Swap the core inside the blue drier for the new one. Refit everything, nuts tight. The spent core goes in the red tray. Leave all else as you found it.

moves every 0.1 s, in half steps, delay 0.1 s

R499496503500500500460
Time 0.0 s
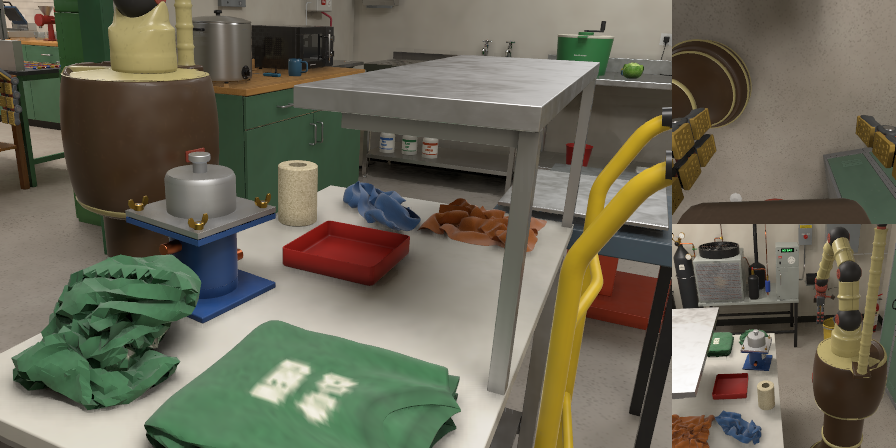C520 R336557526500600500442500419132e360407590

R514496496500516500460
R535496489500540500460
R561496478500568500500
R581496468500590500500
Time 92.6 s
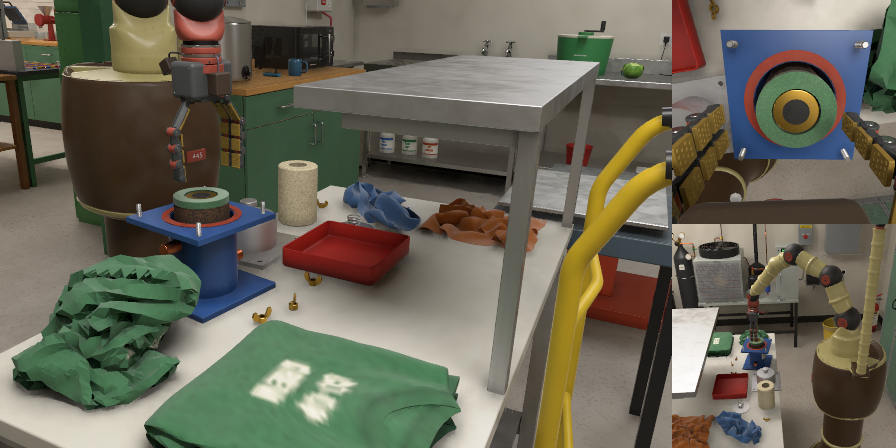C520 R446566502501600501443501418112e415424573

R494494494
hold
R499498503498500501500
hold
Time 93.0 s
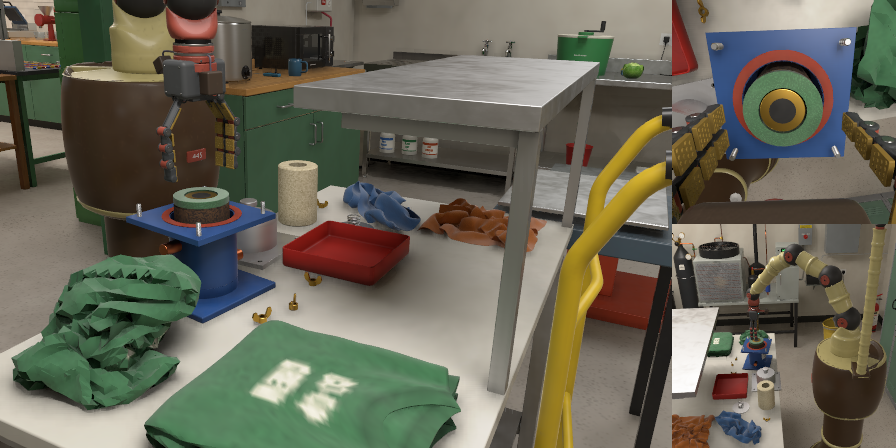C520 R445566500501600500441501419112e414425572

R498500504
R498516504
R498536504
R498552504
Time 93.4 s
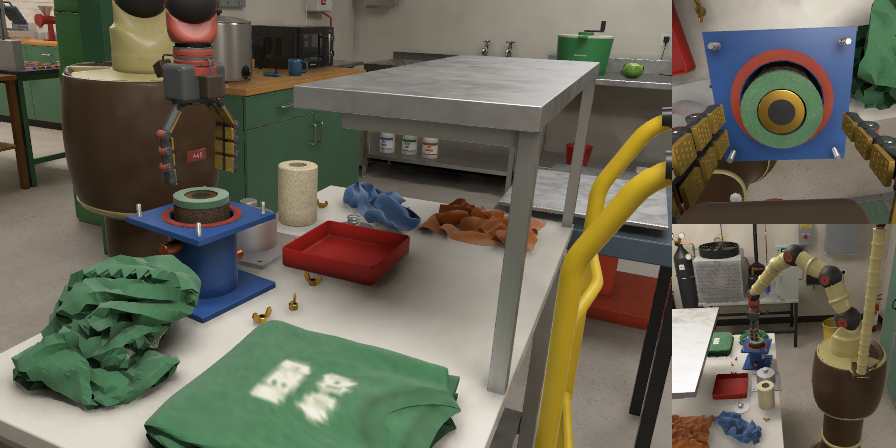C520 R445567500500600500441500419112e414426571

R499554503
R499546503
R499532503498500501460
R500516504498500501460
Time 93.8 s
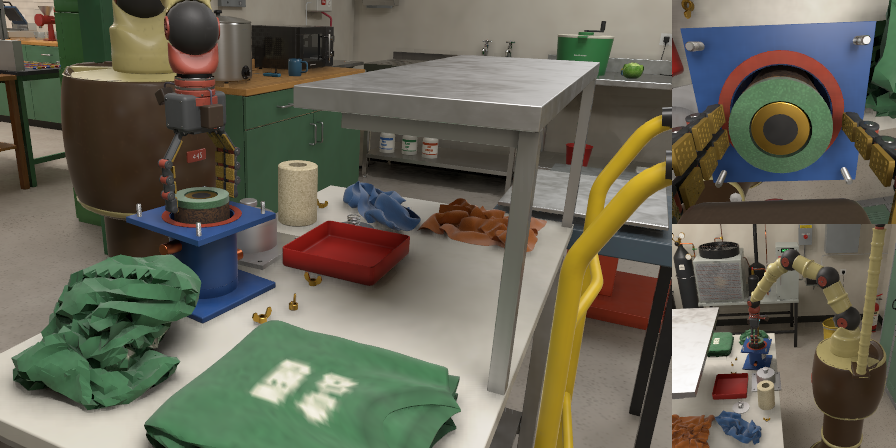C520 R445579500500600500441500419112e416433567

R500504504500500500460
hold
hold
R499496503499500498460
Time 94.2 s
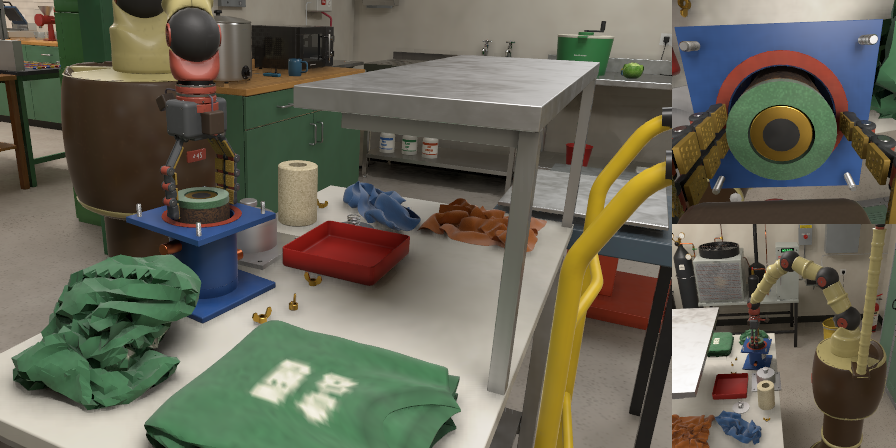C520 R445581500500600500441500419105e416434566

R499496503499500498460
R498496501498502501460
R497496499498500501490
R498496501498500501490
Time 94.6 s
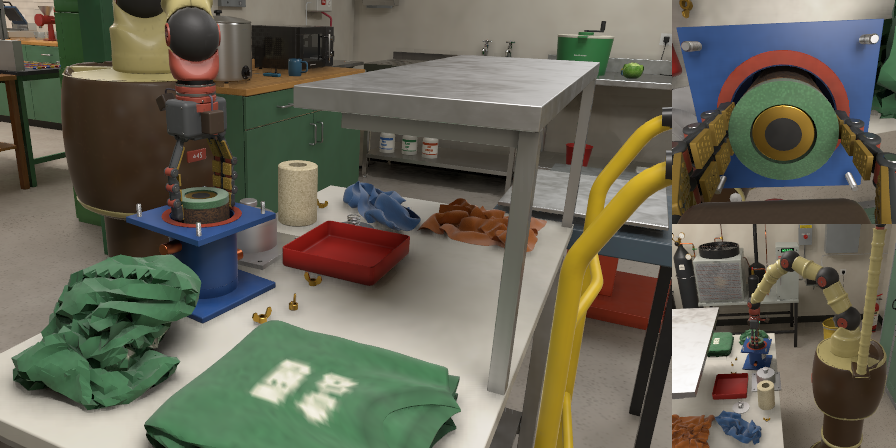C520 R445581501500600501441501419093e416434566

R498496501498500501490
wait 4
R498468501
R498436501
R500400500
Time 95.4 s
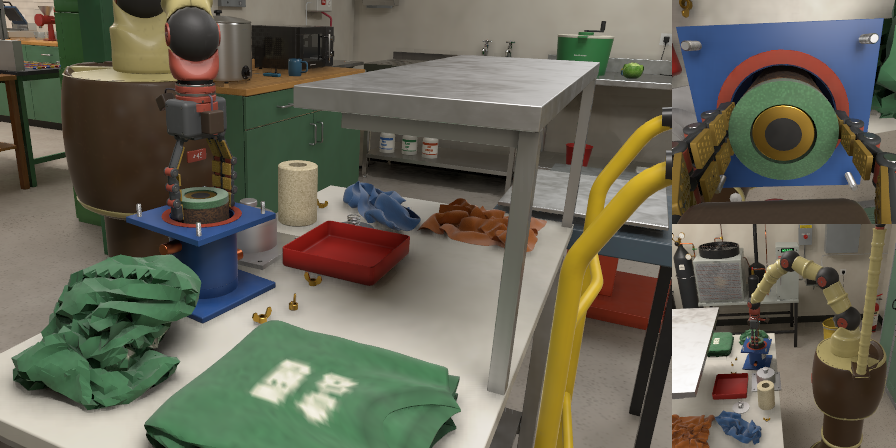C520 R444581501500600501441501419093e416434566

R498386501
R500384500
R503380501
R504386500
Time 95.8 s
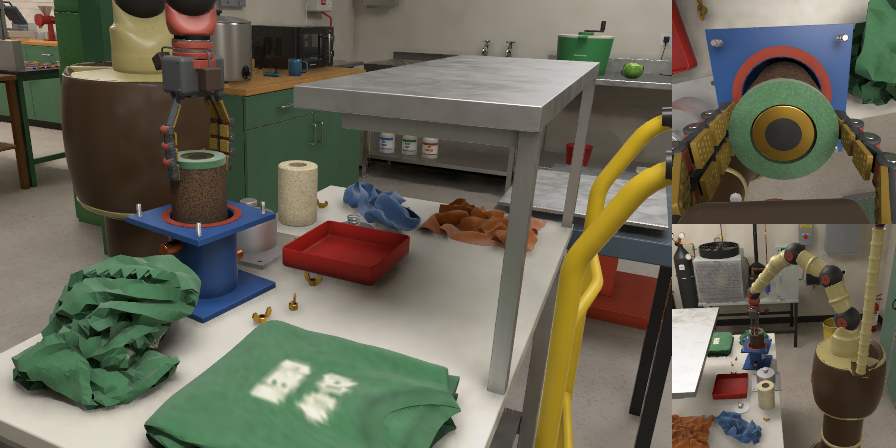C520 R444562501500600500441500419093e413422574

R509394504
R529418522
R555438542
R578466558
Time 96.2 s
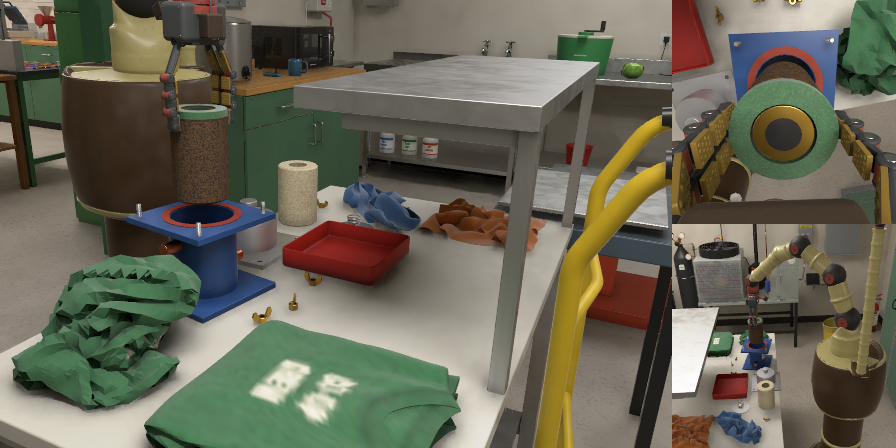C520 R447543502500600500441500419093e411413582

R590486566
R592506569
R589514568
R585522566
